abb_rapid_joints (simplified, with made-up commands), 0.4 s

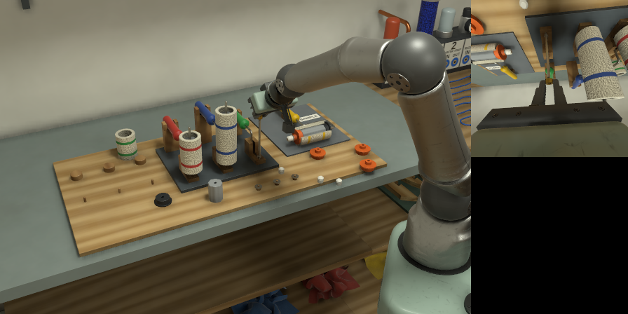R joints -63 28 -87 124 28 14 7, 521 -176 178, 50 -50 -70, 70 71 0, 14. Torso joints 467. Base. Camera 144 995 825, 30 -79 -54, -94 -35 -1
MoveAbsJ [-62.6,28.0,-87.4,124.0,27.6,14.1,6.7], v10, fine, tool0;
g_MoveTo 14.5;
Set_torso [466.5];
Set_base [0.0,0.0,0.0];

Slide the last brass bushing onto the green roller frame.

MoveAbsJ [-61.0,27.9,-85.2,124.7,28.0,12.5,6.6], v30, fine, tool0;
g_MoveTo 8.7;
